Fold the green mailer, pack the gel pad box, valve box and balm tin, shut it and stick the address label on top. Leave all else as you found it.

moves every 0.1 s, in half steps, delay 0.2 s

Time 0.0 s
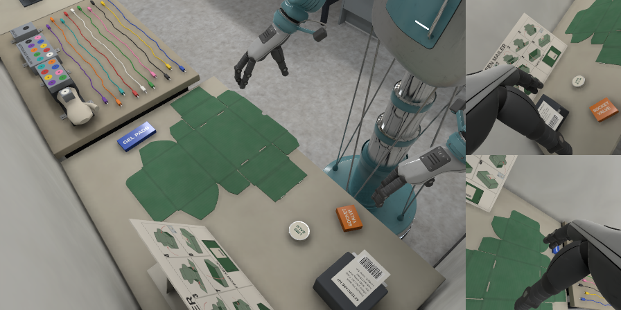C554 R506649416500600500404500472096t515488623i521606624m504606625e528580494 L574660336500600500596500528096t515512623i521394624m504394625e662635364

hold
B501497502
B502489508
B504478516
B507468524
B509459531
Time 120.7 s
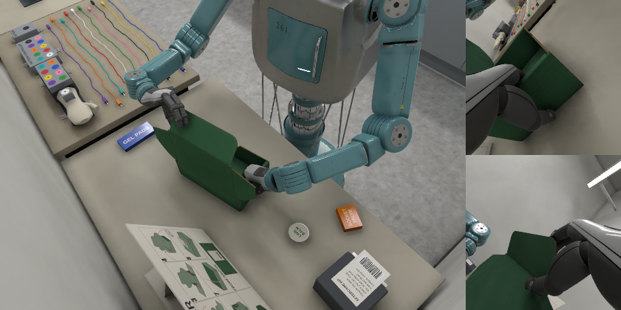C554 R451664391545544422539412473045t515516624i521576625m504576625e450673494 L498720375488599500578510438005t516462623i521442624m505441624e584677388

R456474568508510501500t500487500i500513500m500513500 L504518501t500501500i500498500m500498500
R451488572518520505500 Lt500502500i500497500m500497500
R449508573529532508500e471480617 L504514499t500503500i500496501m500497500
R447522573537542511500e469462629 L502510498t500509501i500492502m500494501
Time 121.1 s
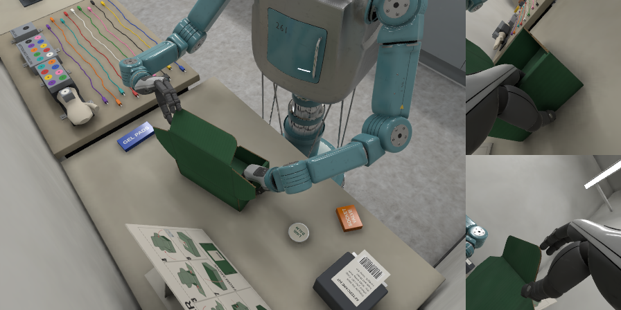C554 R445659401542546422538413470071t515504625i521590626m504590625e447673503 L498720375488599500578510438006t516463623i521442623m505440624e584677388

R448530567540540514500e467446615 L502486500t500519501i500482502m500488501
R445536557540530516500e466436584 L502458500t500526501i500473502m500485501
R441546544544516520500e466438542 L500426498t499517501i500483501
R437556533545502527500e467450501 L500406498t499506500i500497500
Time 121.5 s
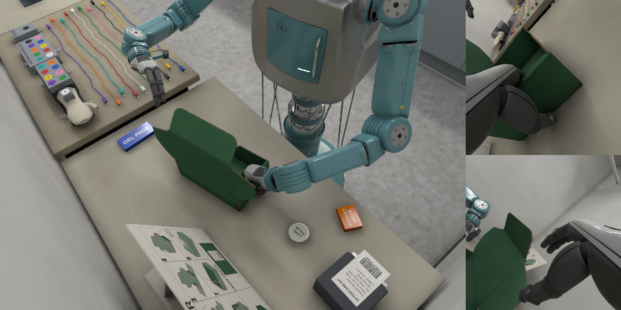C554 R433664416517568428533427440078t515501624i521593626m504593625e440666528 L498719375489599500578509438022t516471624i521434625m504433625e584676388

R433564519546488529500 L505402497502496500500t500499500i500504500
R432572508548476531500 L509410493502490502500
R433574502548472531500 L520430489503478505500
R432576508546472529500 L531452480503464507500
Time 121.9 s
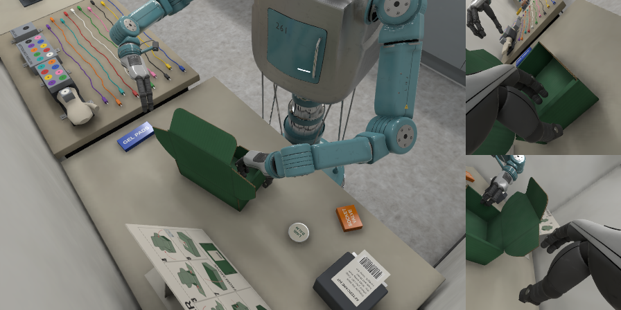C554 R419676425500588453541457420078t515501624i521593626m504593625e433655530 L499701375489599500579509439050t515486624i521420625m504422625e584672383

R430576526537476524500 L544476476505450511500
R430570540526484518500 L551492471506442513500
R455546532513492510500 L555498470506438513500
L555498470504438513500e575522551
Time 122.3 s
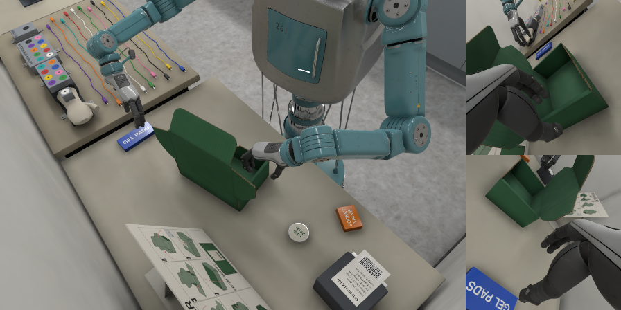C554 R404692428488598482563493422078t515501624i521593626m504593625e429651513 L505690371484599498591514461048t515485624i521421625m504422625e594672383

L555500470504436513500e562524559
L553500469506436513500e551524564
L553500469506436513500e539526566
L550500473505442511500e523528566
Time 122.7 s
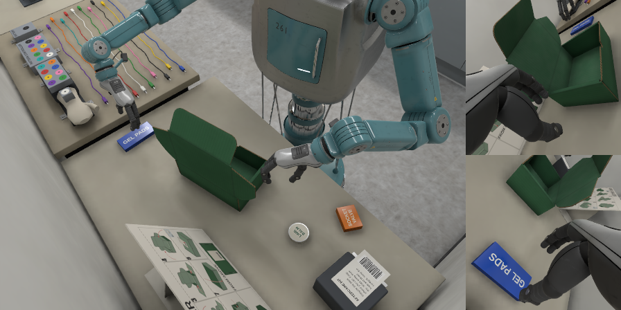C554 R398698432484598486566500425078t515501624i521593626m504593625e429651511 L516689364476597493597524506048t515485624i521421625m504422625e611677393

L533500483503462507500e510518544
Le502506516
hold
hold
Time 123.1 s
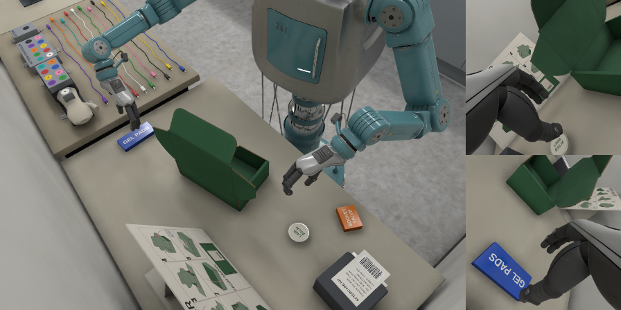C554 R398698432484598487566500425078t515501624i521593626m504593625e429651511 L525689359472595486586531542048t515485624i521421625m504422625e617682406

hold
hold
L500500502
R502498502 L497500504
hold
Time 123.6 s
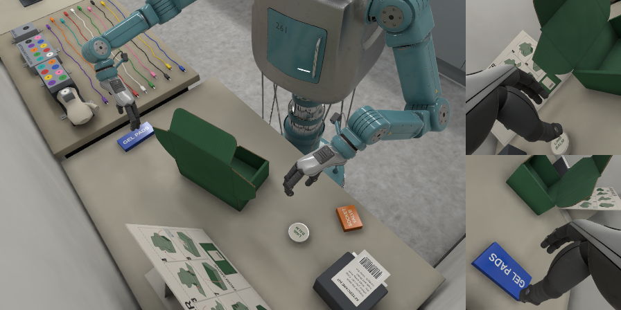C554 R398698432484598487566500424078t515501624i521593626m504593625e429651511 L526689358473595486584531544048t515485624i521421625m504422625e616682406

hold
hold
R500534500
R499570504
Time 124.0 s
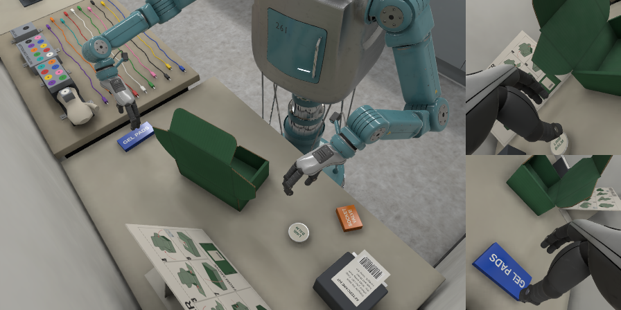C554 R398698433484598487566500424078t515501624i521593626m504593625e429651512 L525689359473595486584531544048t515485624i521421625m504422625e616682406

R501584504
R501578504
R502566502
R500552500
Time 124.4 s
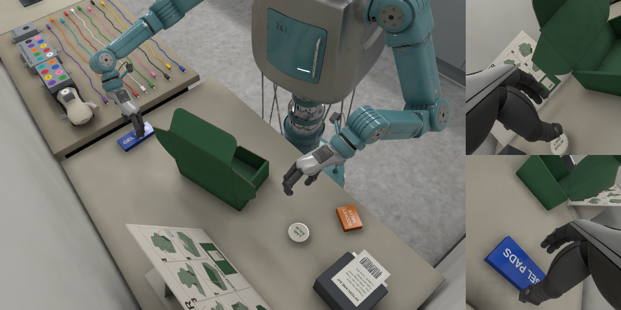C554 R398711433484598487566500424078t515501624i521593626m504593625e432655510 L525689359473595486584531544048t515485624i521421625m504422625e616682406

R500530500
hold
R500502502
hold
